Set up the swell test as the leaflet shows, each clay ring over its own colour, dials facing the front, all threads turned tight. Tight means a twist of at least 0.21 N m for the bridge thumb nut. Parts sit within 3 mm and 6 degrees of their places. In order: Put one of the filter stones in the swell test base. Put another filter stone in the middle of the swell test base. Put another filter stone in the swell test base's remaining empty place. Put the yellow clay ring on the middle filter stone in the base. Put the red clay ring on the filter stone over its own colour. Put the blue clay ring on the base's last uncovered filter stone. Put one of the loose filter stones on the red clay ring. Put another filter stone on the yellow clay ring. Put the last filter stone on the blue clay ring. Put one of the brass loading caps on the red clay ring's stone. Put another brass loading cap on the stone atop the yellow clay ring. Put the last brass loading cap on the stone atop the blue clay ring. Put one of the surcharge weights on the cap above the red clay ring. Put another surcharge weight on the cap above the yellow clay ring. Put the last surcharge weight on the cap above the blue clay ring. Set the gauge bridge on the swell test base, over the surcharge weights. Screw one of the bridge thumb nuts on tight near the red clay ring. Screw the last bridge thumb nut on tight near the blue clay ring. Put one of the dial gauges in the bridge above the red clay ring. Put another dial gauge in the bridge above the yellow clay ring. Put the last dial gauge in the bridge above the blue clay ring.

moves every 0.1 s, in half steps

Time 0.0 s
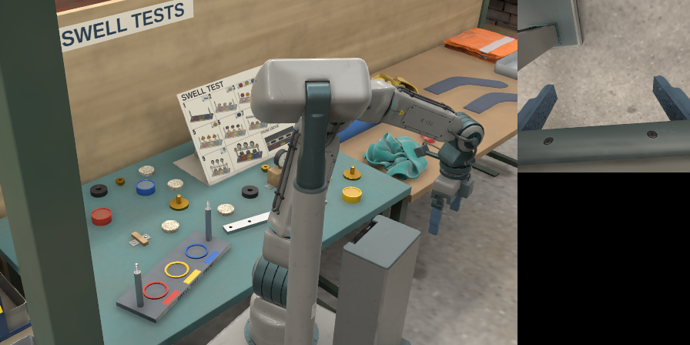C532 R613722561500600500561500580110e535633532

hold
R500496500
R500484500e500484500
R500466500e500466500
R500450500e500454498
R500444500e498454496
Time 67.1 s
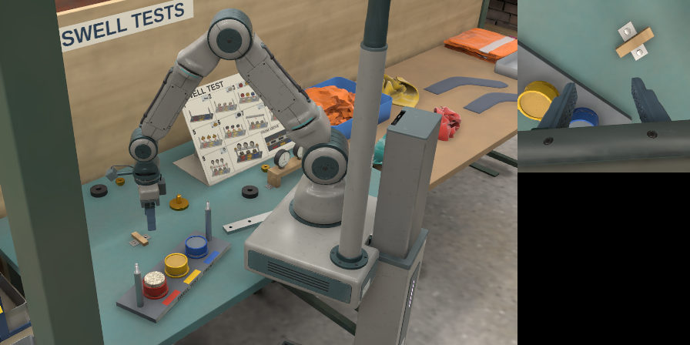C532 R433756606500600500476500597062e487627607

R475510627502508500500
R477512626502510500500
R477510626500510500500
R477510626500510500500
R477510626500508500500
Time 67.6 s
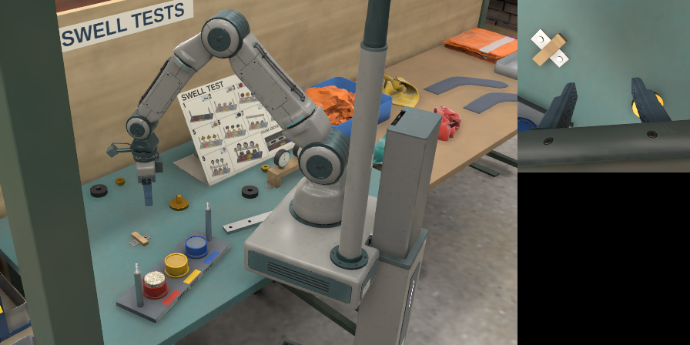C532 R428759635500600500483500599062e483634624

R477512626502508500500
R477510626500508502503
R477510626500508502500
R475510627500510500500
R475514627502510500500
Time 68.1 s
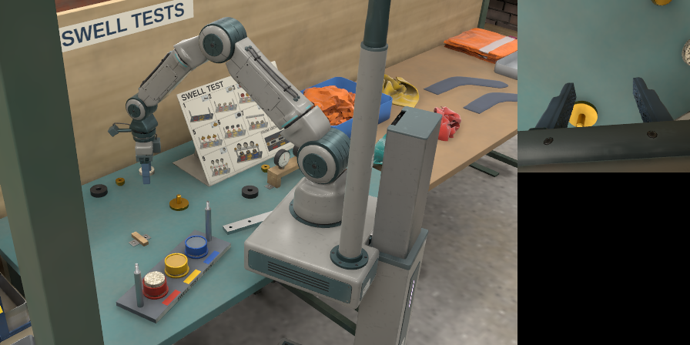C532 R422762670500600500491500600065e481645641

R475516625502508500500
R479522622500508502500
R480530616500508502500
R484540592500506500500
R487544559502504500500
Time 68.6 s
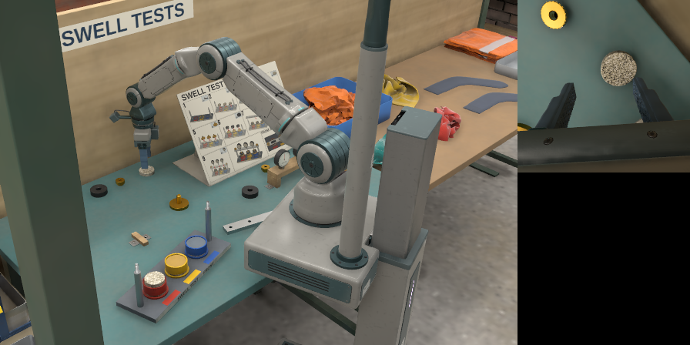C532 R417767698500600500497500600065e478664656

R492530527
hold
hold
hold
hold
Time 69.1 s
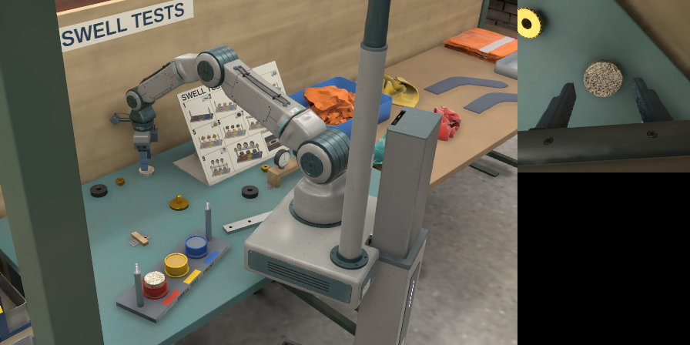C532 R416772703500600501499499600065e476668657

R500514500
R502528500
R502536500
R500530500
R500518500
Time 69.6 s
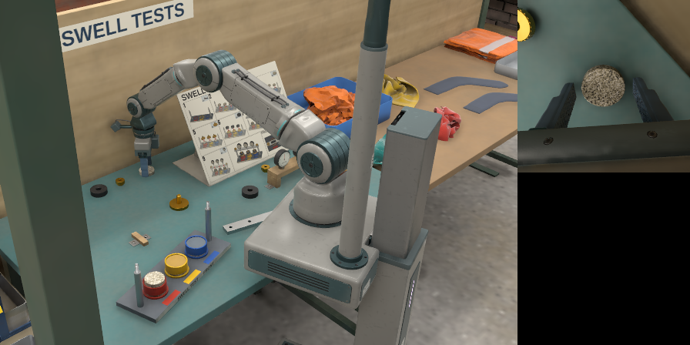C532 R416778703500600501499499600065e475672658

hold
hold
R500498500500500500473
hold
hold
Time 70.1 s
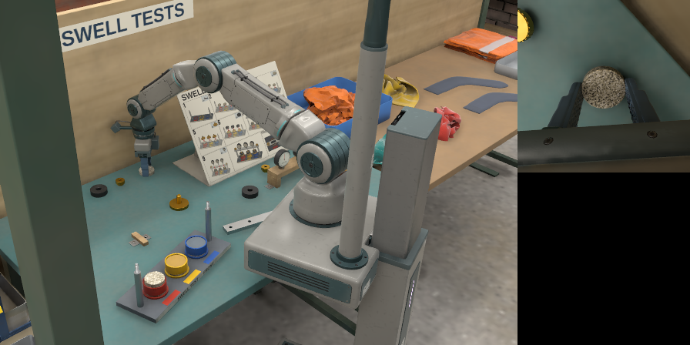C532 R416779703500600501499499600047e475673658

hold
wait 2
R505478484
R511458461
R522448426
R533458395
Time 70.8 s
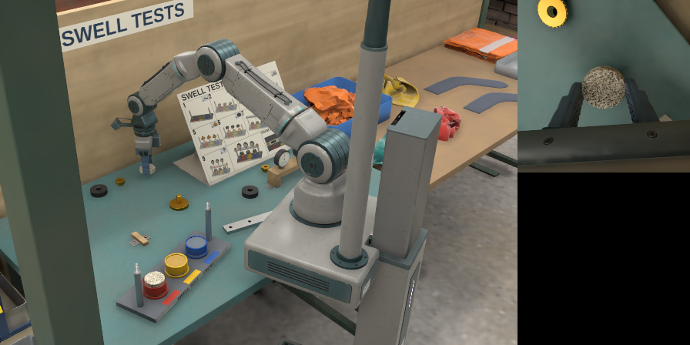C532 R418773696500600501499499600047e477663654

R537466376
R539472370
R539478372
R539480372
R539480374e516442426
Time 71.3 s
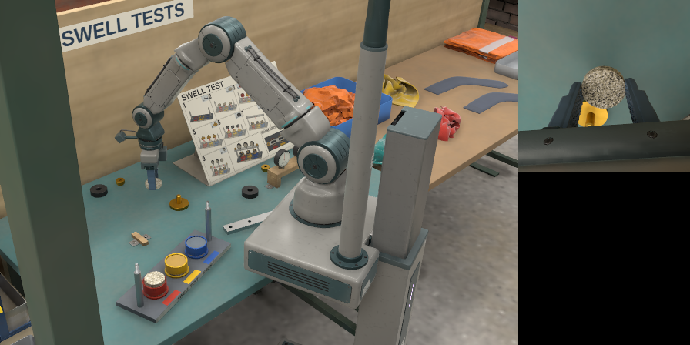C532 R428765661500600501499499600047e481642637

R539480374e515446424
R539480372
R539480372
R539480372
R539480374
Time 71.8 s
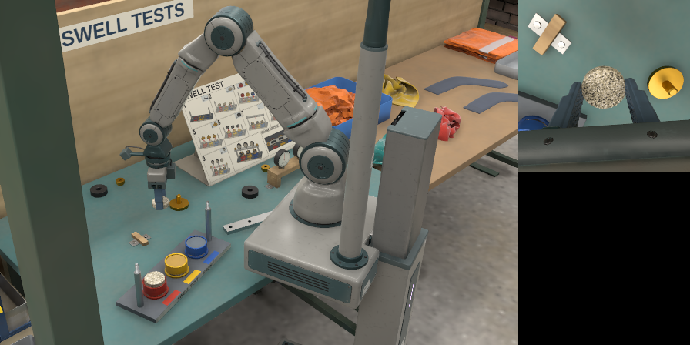C532 R438760629500600501499499600047e486630618

R539480374
R539480372
R539482372
R539484372
R539492372
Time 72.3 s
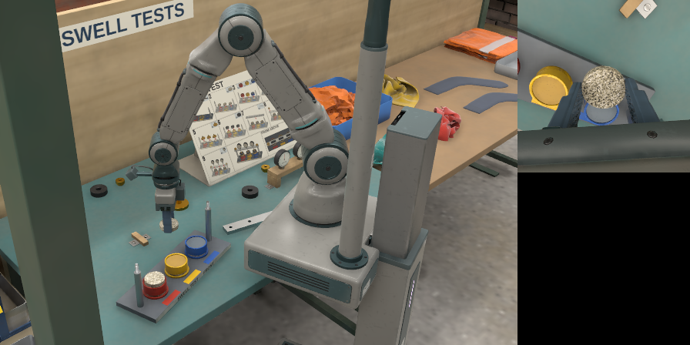C532 R448756597500600501499499600047e493623600

R537500376
R530516403
R520528434
R509524469
R503512490
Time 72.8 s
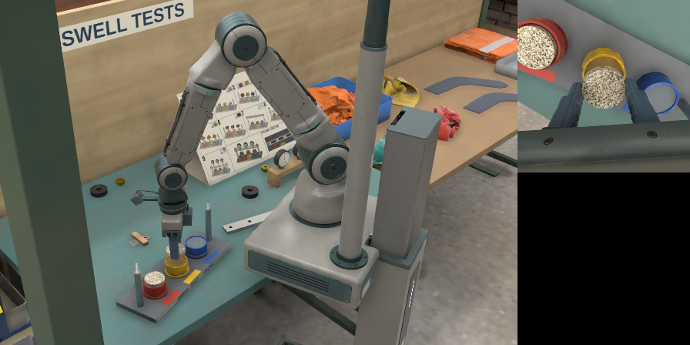C532 R453760578500600501499499600047e493623587

hold
hold
R500498500
hold
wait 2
R500498500
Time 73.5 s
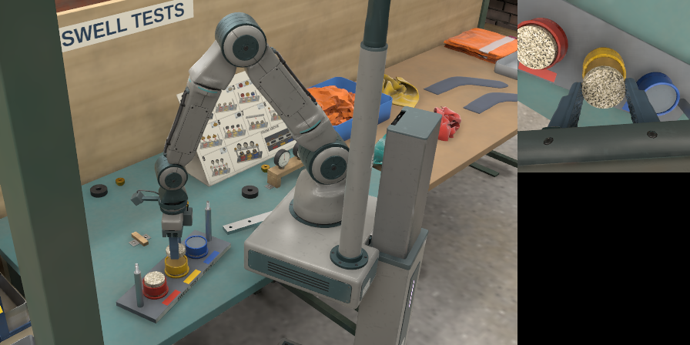C532 R453760578500600501499499600047e493624587

hold
hold
R500500498
hold
R500508500
R500522502
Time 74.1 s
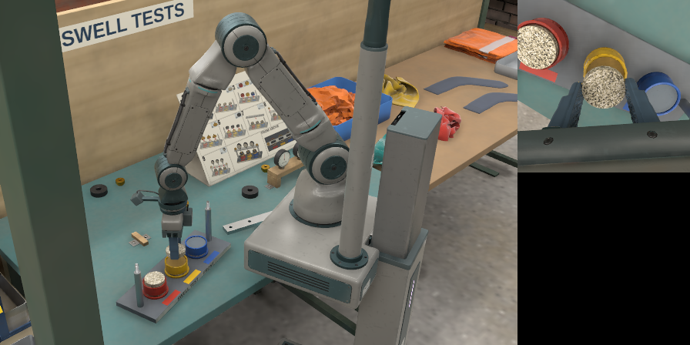C532 R453760578500600501499499600047e493624587

R500532502
R502530502
R500522500
R502514502
R500508500500500500512
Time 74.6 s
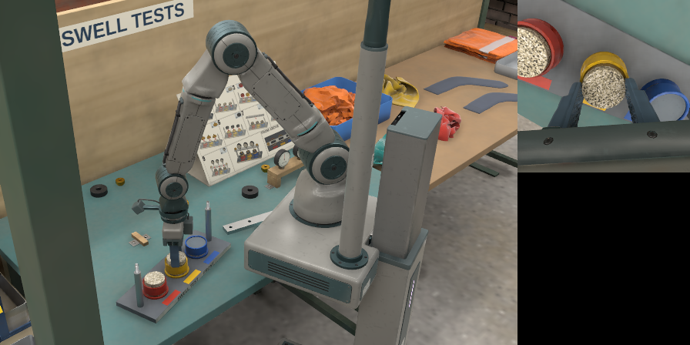C532 R453767578500600501499499600047e488628586

hold
R500502500
hold
hold
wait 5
R500468502
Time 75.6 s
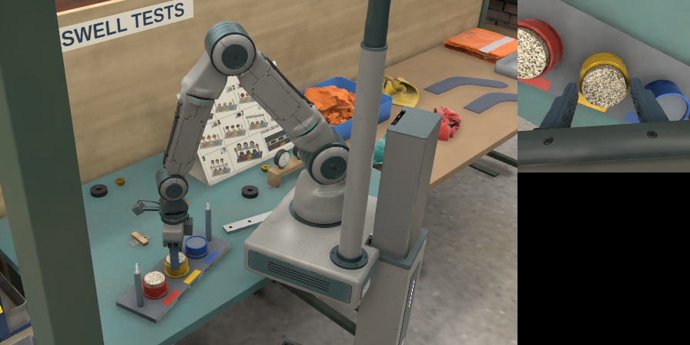C532 R453767578500600501499499600059e487628586

R500432504
R503396508498502502500
R507380515500506500500
R513374533500510500500
R520382550500512500500
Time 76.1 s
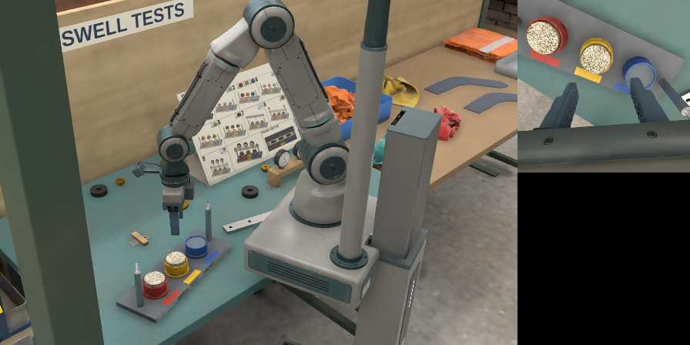C532 R454743581500600500502500600059e508615592

R531406578500518500500
R537432601500526498500
R542470617500530498500
R547500622500532498503
R549520624502532500500
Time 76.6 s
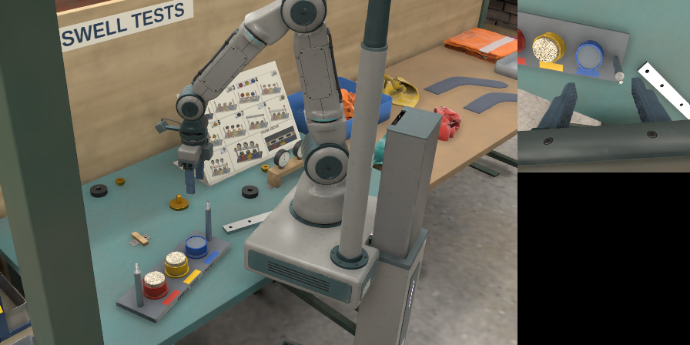C532 R465729609500600500526500596062e527609601

R551524622502532500500
R557526620502532500500
R562528617500532500500
R568530613500532500500
R572530610502532500500
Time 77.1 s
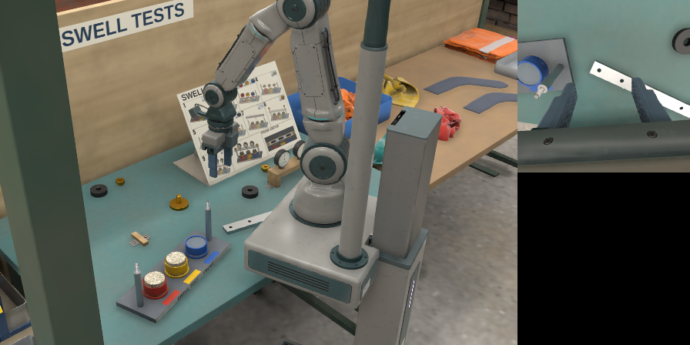C532 R481736638499600499552501585062e527609608

R577530606502534498500
R583528603502534498500
R589528599500534500500
R594528592500532500500
R598528588502532500500
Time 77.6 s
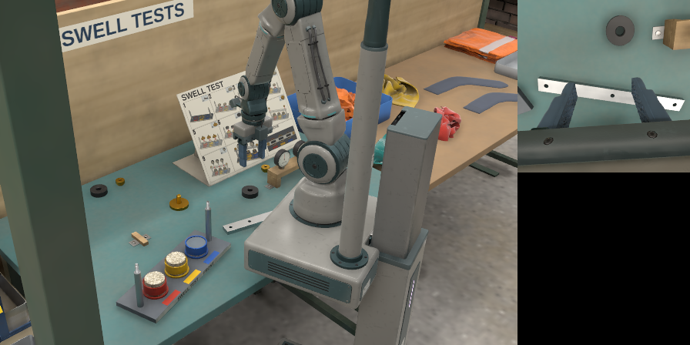C532 R503744663500600499575501567062e524611618

R602528583502532500503e487518557
R607528579502534500500e493520563
R611528573500532498500
R612528568500532498500
R614530564502532498500
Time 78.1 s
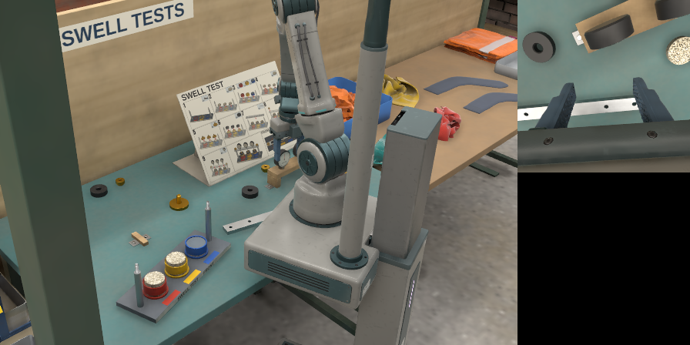C532 R531751682500600499590500543065e524616635

R614534562502530500500
R612542559502530500500
R603560553500528500500
R588574546500524498500
R559576531500516500500
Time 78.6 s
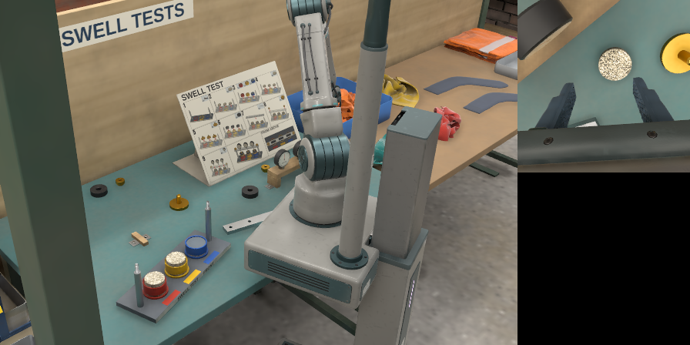C532 R557765695501600499598500521065e534627658

R532566517502508500500
R510540505
hold
hold
R500500498500500500500
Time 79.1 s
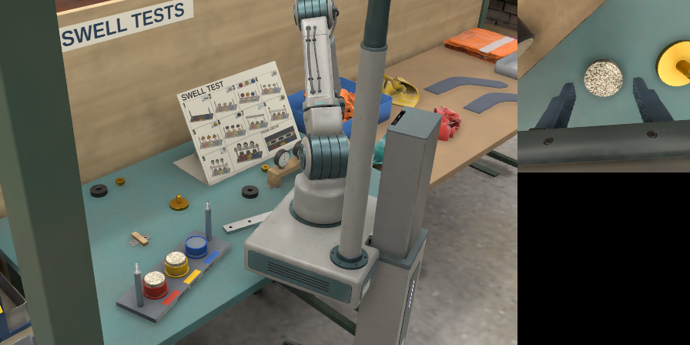C532 R559772696500600500598500519065e539633666

R500500500
R500508500
R500520500
R500530500
R500532500
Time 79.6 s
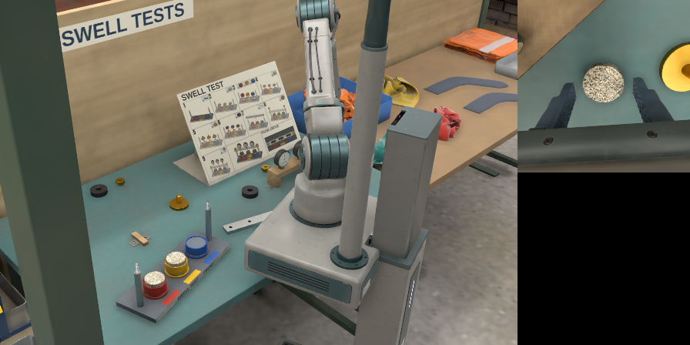C532 R559776696500600500598500519065e540635669

R500524500
hold
R500504500
R500500500
R500500500500500500473
hold
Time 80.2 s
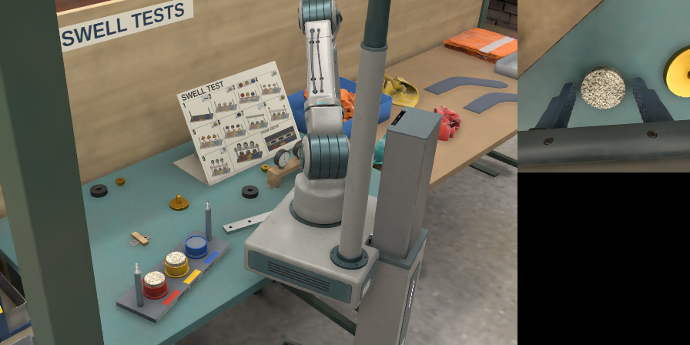C532 R559779696500600500598500519053e542637671

hold
hold
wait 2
R498470498
R496436496
R487400491
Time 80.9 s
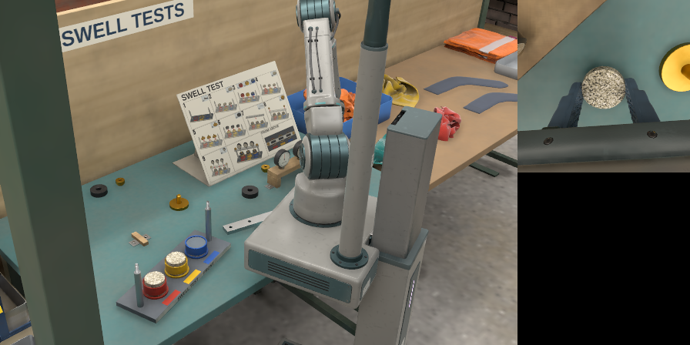C532 R559775696500600500598500519047e539633667

R474386482
R455384472
R438392457
R423410446
R412428439
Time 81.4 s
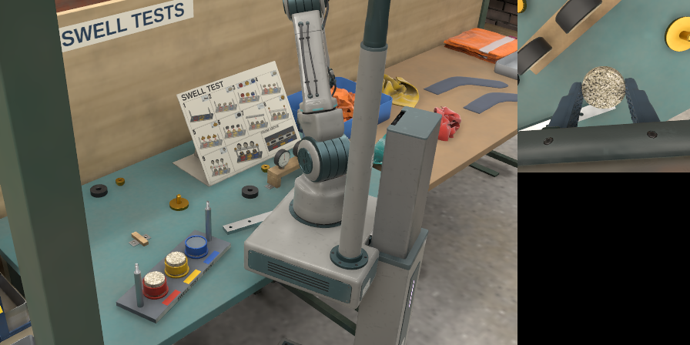C532 R547746688500600501598500518047e530616639

R402446432
R397456429
R397462425
R399462422
R403462418
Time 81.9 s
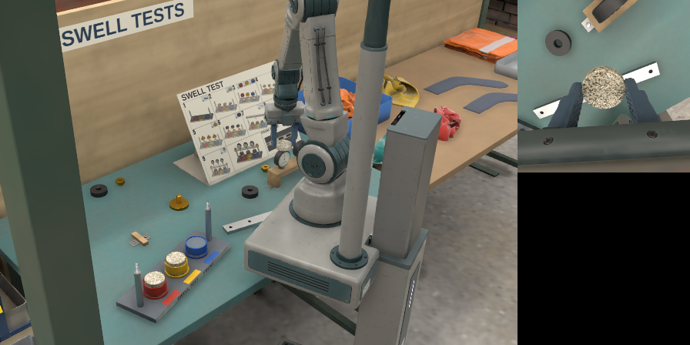C532 R521735670500600501598499519047e535608615

R406462414
R408464410
R410462409
R413462405
R417462403
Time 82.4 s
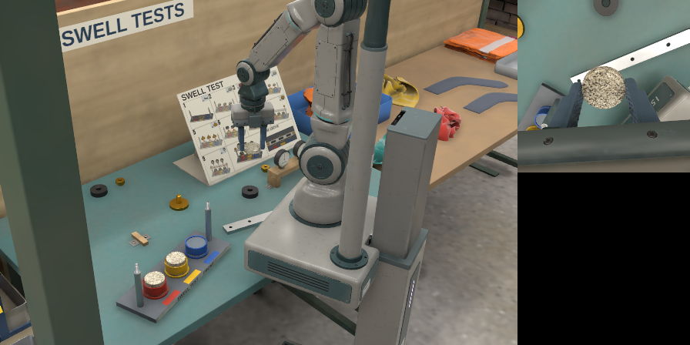C532 R498725648500600501598499519047e547607605

R419462399
R421462396
R425464394
R428468392
R432488389
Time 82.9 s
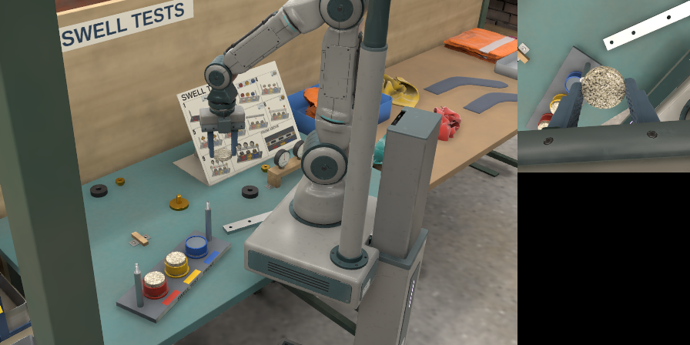C532 R479716622500600501598500519047e549607602

R434516391
R442556407
R451590426
R467616449
R477626464
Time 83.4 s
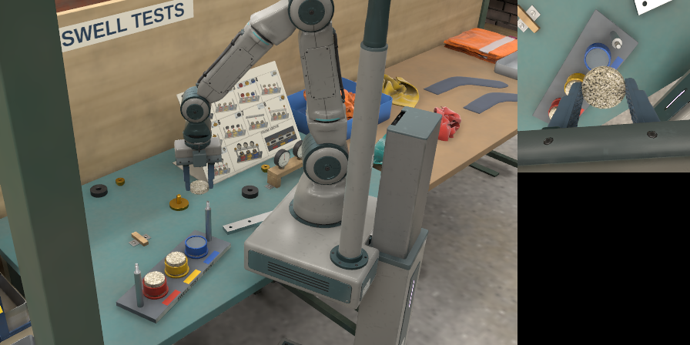C532 R466731601500600501598500519047e527609601

R486630479e368538485
R491626487
R495604494
R500576498
R502540502
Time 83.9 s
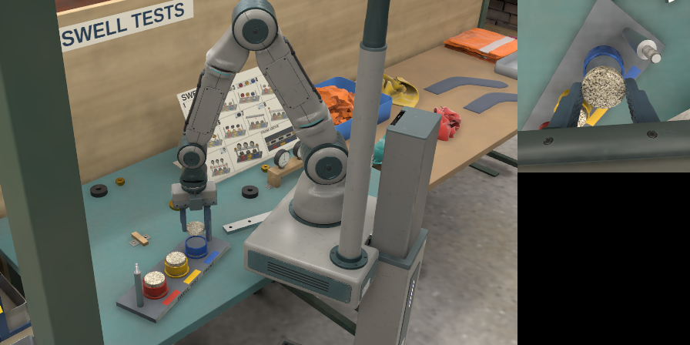C532 R464758597500600500598500519047e499619598

hold
hold
hold
R498512500
R498526500
